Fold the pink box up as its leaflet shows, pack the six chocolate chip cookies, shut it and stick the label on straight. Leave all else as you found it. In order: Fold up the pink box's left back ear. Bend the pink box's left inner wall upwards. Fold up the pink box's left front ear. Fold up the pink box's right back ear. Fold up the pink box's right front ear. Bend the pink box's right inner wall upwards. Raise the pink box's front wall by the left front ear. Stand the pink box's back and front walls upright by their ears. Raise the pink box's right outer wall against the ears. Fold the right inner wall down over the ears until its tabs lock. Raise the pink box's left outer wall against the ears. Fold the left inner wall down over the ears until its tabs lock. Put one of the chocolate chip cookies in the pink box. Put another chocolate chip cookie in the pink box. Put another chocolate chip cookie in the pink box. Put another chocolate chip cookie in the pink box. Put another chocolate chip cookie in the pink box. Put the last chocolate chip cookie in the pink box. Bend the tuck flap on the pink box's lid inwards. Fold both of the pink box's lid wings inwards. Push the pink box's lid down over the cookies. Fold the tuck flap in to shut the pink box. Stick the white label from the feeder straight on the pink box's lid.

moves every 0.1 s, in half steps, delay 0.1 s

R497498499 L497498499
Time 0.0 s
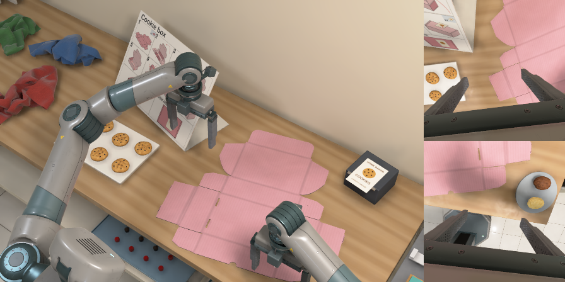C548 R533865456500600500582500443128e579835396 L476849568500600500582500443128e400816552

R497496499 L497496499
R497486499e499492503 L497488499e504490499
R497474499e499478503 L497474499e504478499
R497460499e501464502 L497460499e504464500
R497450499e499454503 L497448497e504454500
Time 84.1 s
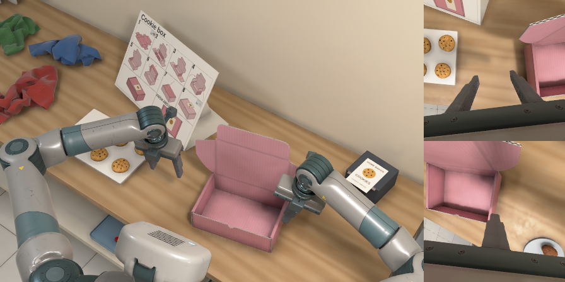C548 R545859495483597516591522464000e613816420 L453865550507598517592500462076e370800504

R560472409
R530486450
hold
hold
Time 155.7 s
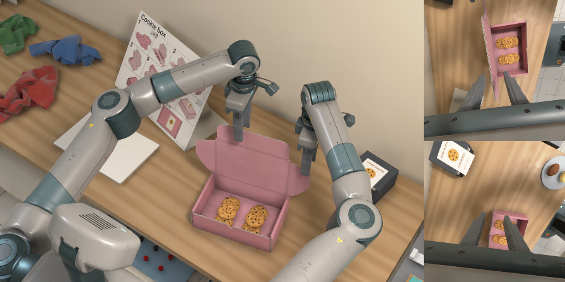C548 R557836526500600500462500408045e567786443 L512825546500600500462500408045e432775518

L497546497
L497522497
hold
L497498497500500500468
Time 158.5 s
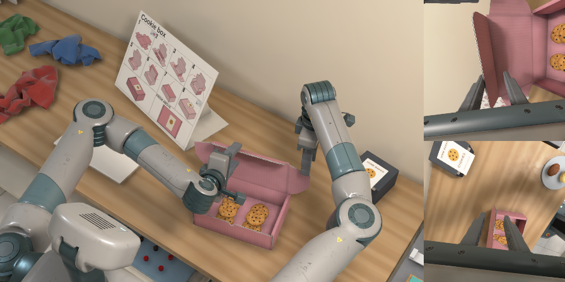C548 R557836526500600500462500408045e567786443 L506830533535545582483589458045e414787526

L406458477449500523500
L382474516434498529500
L377480559426498532500
L390482584424498531500
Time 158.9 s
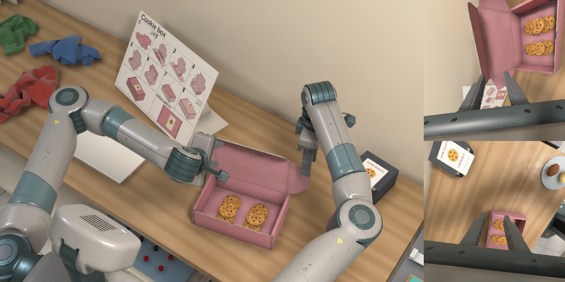C548 R557836526500600500462500408045e567786443 L489825533525575561471566431045e396778529

L426492598429500527500
L458506599434500525500
L484530589443500524500
L501554570446500522500
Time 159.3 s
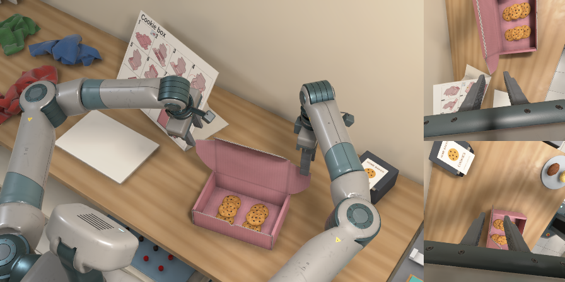C548 R556836526500600500462500408045e567786443 L479825551511596525463528411045e388777530

L510574554450500521500
L509566535461500517500
L504540518478500510500
hold
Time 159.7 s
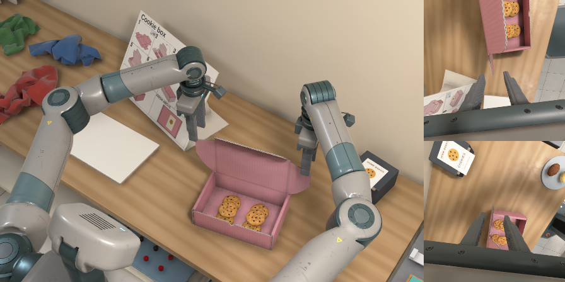C548 R557836527500600500462500408045e567786443 L480836559501600499461499408045e401782529

hold
hold
hold
hold
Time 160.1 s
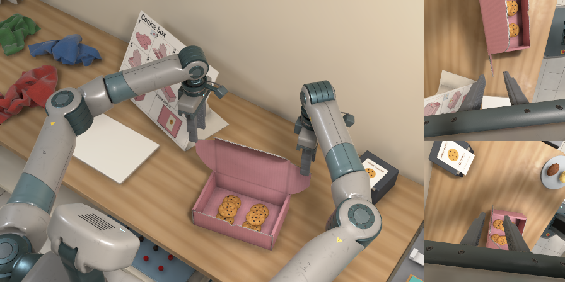C548 R556836526500600500462500408045e567786443 L480836558500600499461500408045e401782529

hold
L501500497
hold
hold
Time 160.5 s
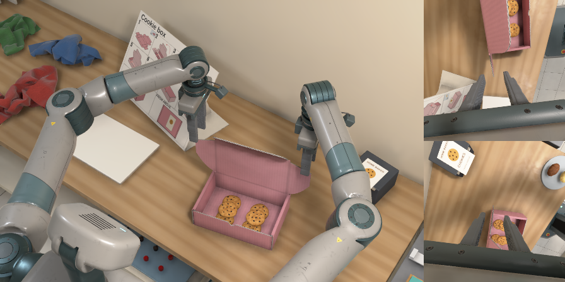C548 R557836526500600500462500408045e567786443 L481836558500600499461500408045e401782529

hold
R501510502 L501510504
R501522508500502500500 L504524509
R501542508 L504542509
R500552504500500500494 L502554506500500500494
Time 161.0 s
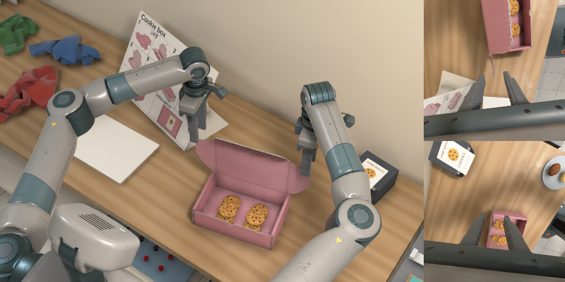C548 R557838527500600500461500408045e566788444 L481839560500600500461500408045e402784529

R500554500 L500554500e506528500
R499546498500500500486 L499546496502500499488e503520501
R499528496 L499528496e502512499
R497512497500502500479 L497512497502500499480e504510499
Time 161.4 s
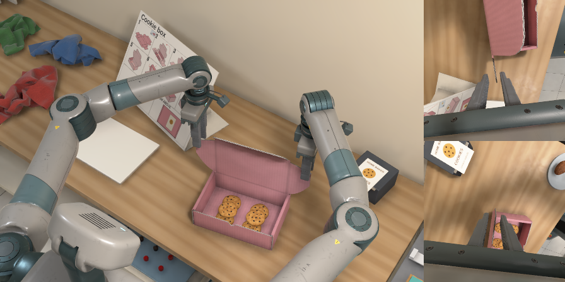C548 R557848528500600500461500408029e567792444 L481848560500600500461500408028e402788529

R496502495502506499500 L498500494500494500500
R495498491500514500495 L497498493500486500494
R493498486500528500500 L496498484500472500500
R489498481500542500500 L494498479500460500500
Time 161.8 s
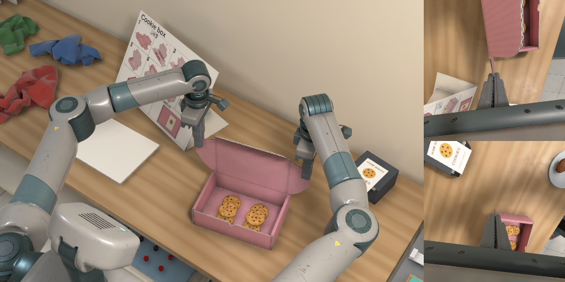C548 R557848527500600500457500410002e567793443 L481849560500600500466500406002e401789529

R483498477500556500500 L496498472500444500500
R478498474500566500500 L496498467500434500500
R473498474500572500500 L499498464500426500500
R469498475500576500500 L502498461498424501500e502502499
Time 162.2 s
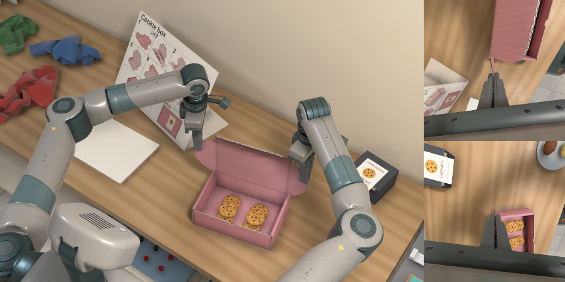C548 R555849524500600500433500426002e569794441 L480849556500600501493501400002e399789529

R466498478500578500500 L507498461500422500500e508500499
R463498482501580502500 L511500460499420498500e508502499
R460500485503580501500 L515500460501420497500
R458500486504578500500 L517502460503420497500
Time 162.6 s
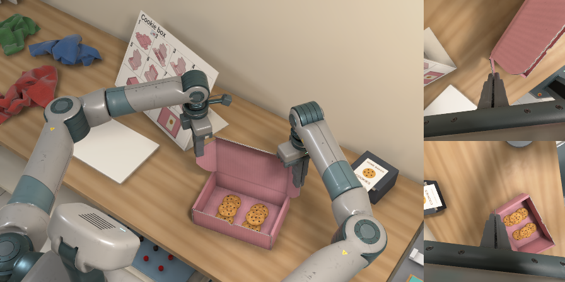C548 R549849520501600501405501469002e571796438 L482849549501600501544501410002e398790529

R456502486508578499500 L519502461504422494500
R457504488511576500500 L520504463508424493500
R459506488515570501500 L520506463511430489500
R463510488521562499500 L516510464516438485500e500510500
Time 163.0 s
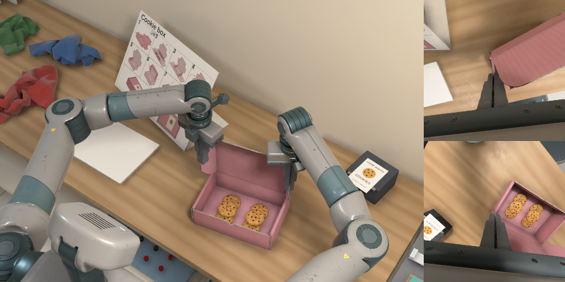C548 R543849519502600505401502510002e572798437 L484850544502600505577502436002e399791529

R468516482528548496500 L510516464522452483500
R471522479534534494500 L502520465529466481500
R477526472539518490500 L495526463533482481500
R482532468539508485500 L489530466538492482500
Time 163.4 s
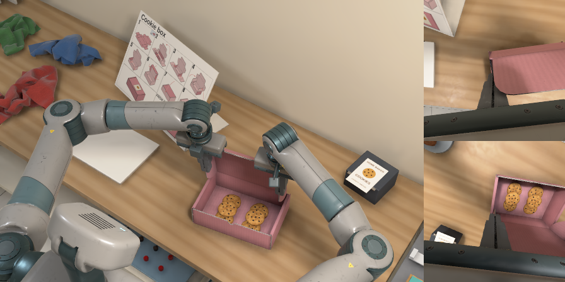C548 R537852516510597522410499543002e577805430 L486853537509597522594499465002e395794530

R485536465542500482500 L487536466542500482500
R487540466544494479500 L484540470546506485500
R491544469543492478500 L483542472546508487500
R492546473540492476500 L485544476546508487500
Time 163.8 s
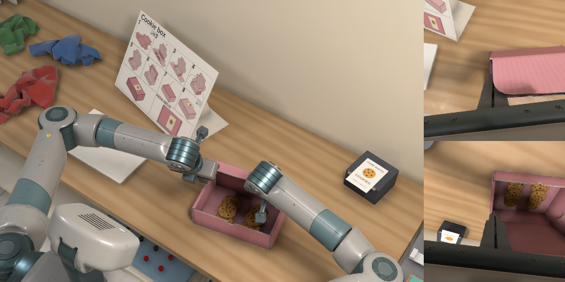C548 R535859511520586546410498543002e581814419 L484859532520586547593498464002e391801529

R493546477540492476500 L487544482544506488500e507552491
R492542479537492480500 L489540483541506489500e512546491
R494528485525494486500 L493526488528504494500e512532493
R496512489511498494518
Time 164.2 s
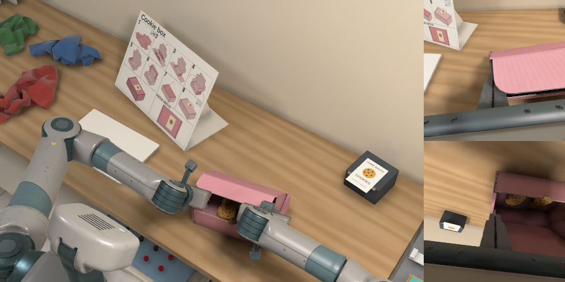C548 R534866507528569566408501539002e582825411 L482867529528569566592501460002e392809528

R492490484
R489472472 L499498498500500500500
R488458457
R497454446
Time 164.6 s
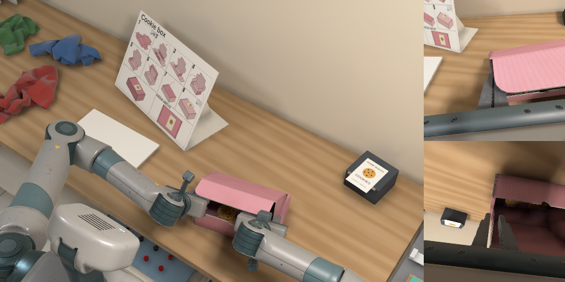C548 R533864503529567568408501538020e583824409 L482867528529567568592501460002e392810528

R528462443
R557476447
R554488463
hold
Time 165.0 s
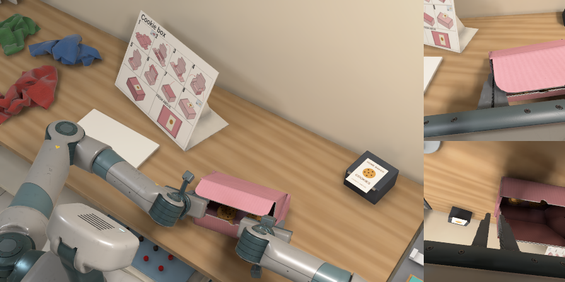C548 R538859494529567568408501538020e588820399 L482867528529567568592501460002e392810528

hold
hold
L496500501
hold
